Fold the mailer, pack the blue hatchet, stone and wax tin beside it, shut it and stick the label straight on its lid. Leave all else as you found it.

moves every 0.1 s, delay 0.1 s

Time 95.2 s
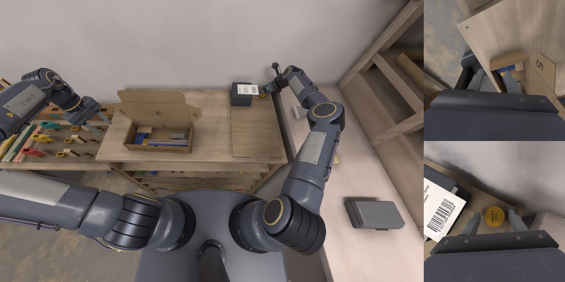C560 R576667430472585545585500552064e592600326 L388637343525597495545493589047e383563270 E501560

R500504499
hold
hold
R500500499500500500479
hold
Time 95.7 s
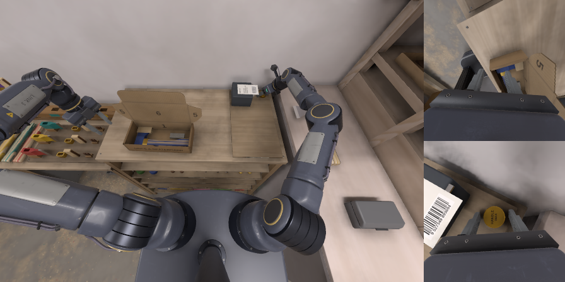C560 R576669430473585545586500552064e592602327 L388637343525597495545493589047e383563270 E501560

hold
hold
hold
hold
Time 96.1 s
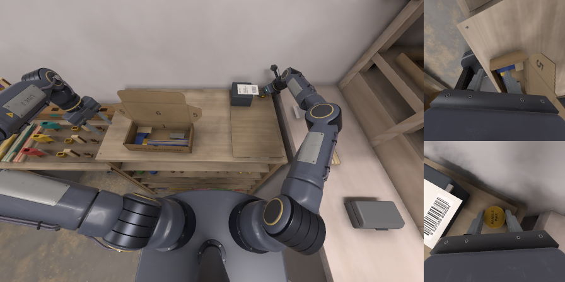C560 R576669430473585545586500552048e592602327 L388637343525597495545493589047e383563270 E501560

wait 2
R501494498
R501488497
R503478491
R503472484
R503474469e525467475
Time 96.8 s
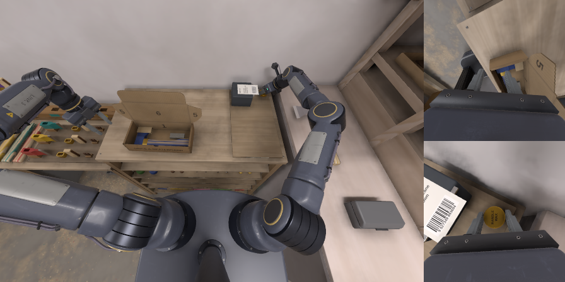C560 R576665429473585545585500552048e593598325 L388637343525597495545493589047e383563270 E501560

R500481455
R499487444
R496490438
R488493440499501500500
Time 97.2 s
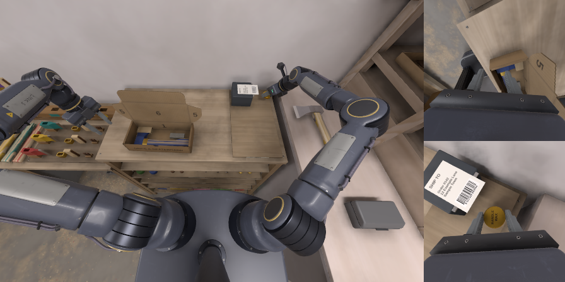C560 R577656413473585546586499552048e604581312 L388637343525597495545493589047e383563270 E501560

R479494446499502500500
R465495454499505500500
R454495460498507500500
R447495463498508500500
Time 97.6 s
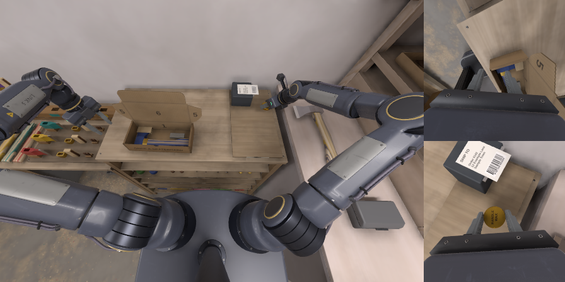C560 R568653391475585547588499548048e604564299 L388637343525597495545493589047e383563270 E501560

R447494463498508500500
R449495463498508500500e449465496
R450495464498509500500e447469495
R451495466499508499500e445474493
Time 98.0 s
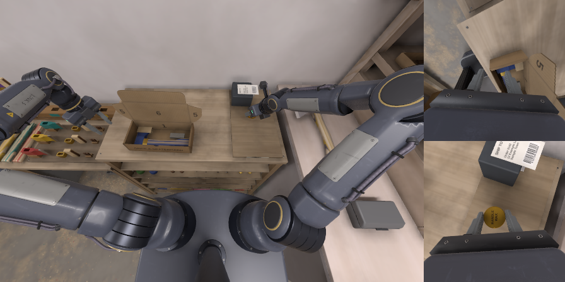C560 R547652375481586547593500538048e585547297 L388637343525597495545493589047e383563270 E501560

R451495466499508500500e443477490
R450494464498509500500
R450494465498509500500
R447496469498509500500
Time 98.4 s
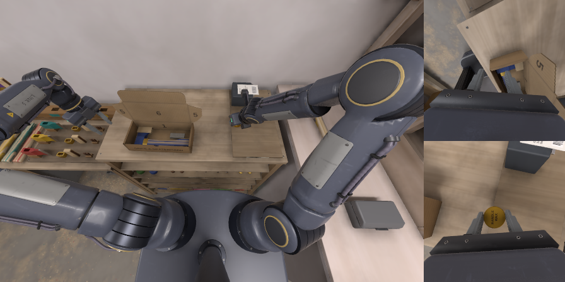C560 R527650361487587547596500526048e562538293 L388637343525597495545493589047e384563270 E501560

R444497475499508500500
R441498482499508500500
R439497487498508500500
R438498490498509500500
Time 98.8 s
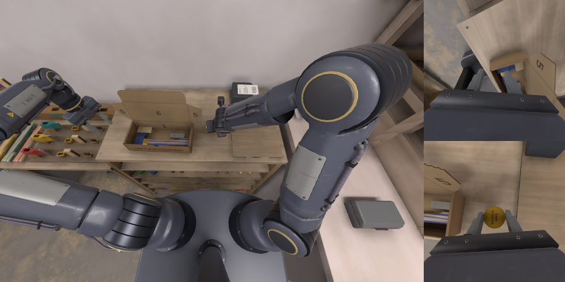C560 R504649351493588547599500515048e542536289 L388637344525597495545493589047e384563271 E501560

R438498490499509501500
R438499492499508501500
R439499495499506500500e462519508
R439500500499504500500
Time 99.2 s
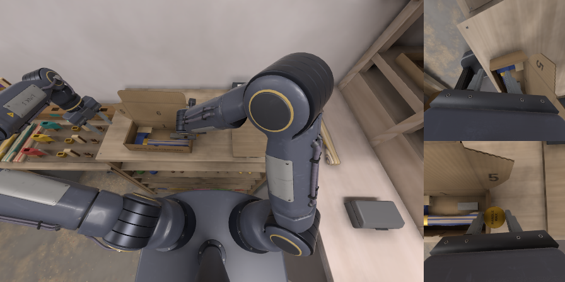C560 R478648348499589545600500502048e525541290 L388637344525597495545493589047e384563270 E501560

R440501505500503501500
R440502508500502501500
R443503510
R453511513
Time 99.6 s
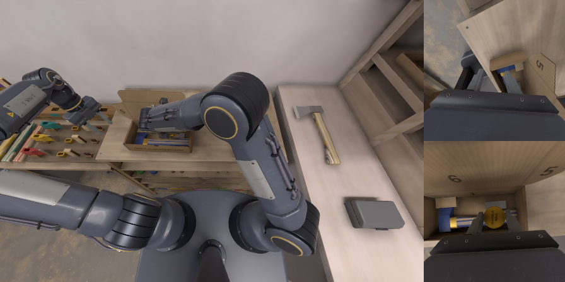C560 R452649349502590544600500496048e509551294 L388637344525597495545493589047e384563270 E501560

R468522516500500501500
R482530517
R492531515
R497529511
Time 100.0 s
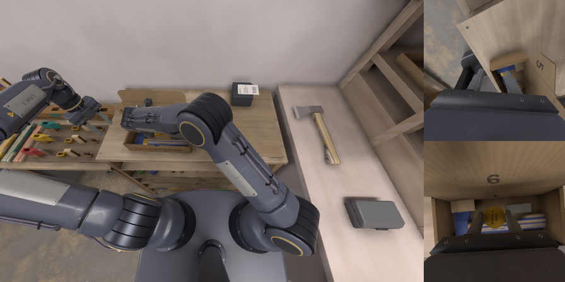C560 R437657355502590543600500496048e497566299 L388637344525597495545493589047e384563270 E501560

R500525507
R501519504
R502513501501500500516
hold
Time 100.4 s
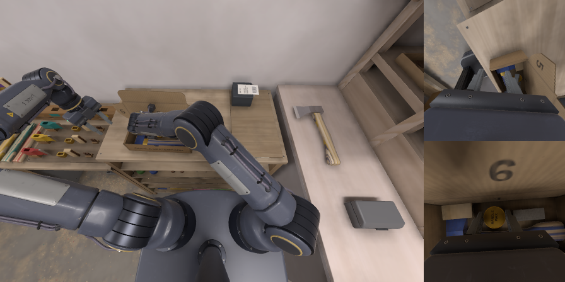C560 R436669359502590543600500496048e494574301 L388637343525597495545493589047e384563270 E501560

R501501499
hold
hold
hold
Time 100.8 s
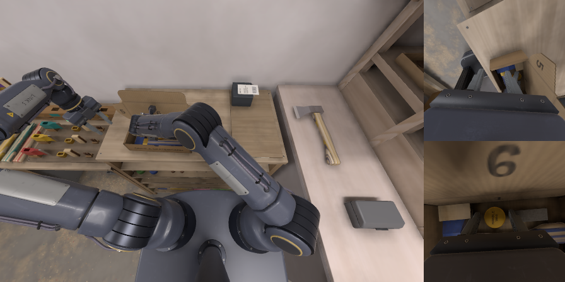C560 R436670359502590544600500496064e493575301 L388637343525597495545493589047e384563270 E501560

R501492497
R501483495500501500500
R501471490
R502462486500500500482e512477493
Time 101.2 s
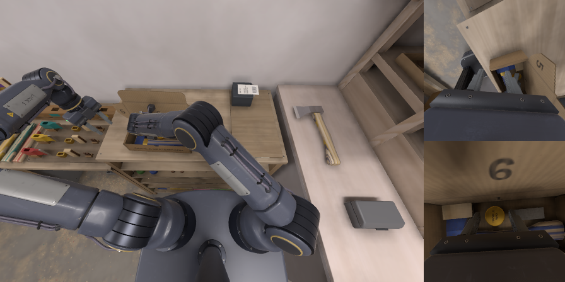C560 R436666358502590544600500495064e494573300 L388637343525597495545493589047e384563270 E501560

R507457482500498501500
R515458480501496501500
R531469482502491502500
R545480485503485503500
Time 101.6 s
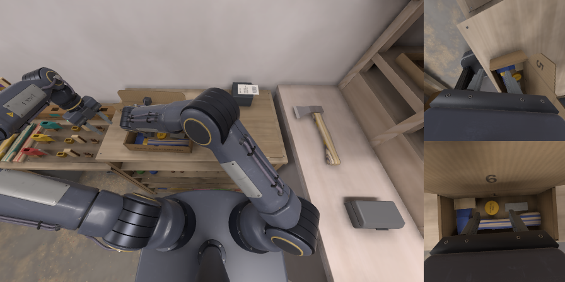C560 R440649351499589545600501500061e501560296 L389637343525597495545493589047e384563270 E501560

R556487487503482504500
R559489487504482505500
R559490487504481505500
R557490488504481504500
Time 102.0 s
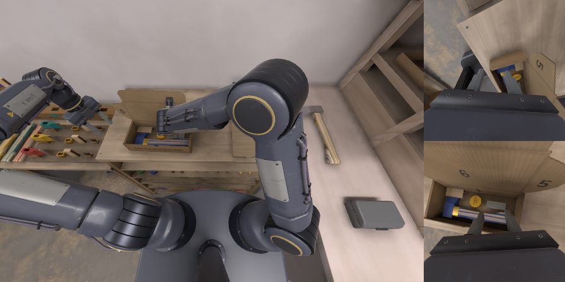C560 R462644346481586548597507525046e521542290 L388637344525597495545493589047e384563270 E501560

R558489494504479504500
R556488500504478505500
R545490504504481505500
R532492505503485504500
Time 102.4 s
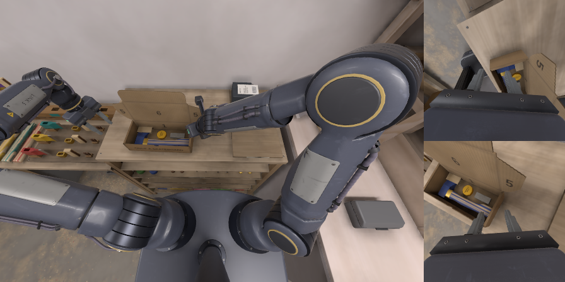C560 R482640345464582545586511550046e546534287 L388637344525597495545493589047e384563271 E501560

R523494505502488503500e550510512
R523494505502489502500e549513510
R524494504503489502500e550516508
R525493505503489502500e553520506
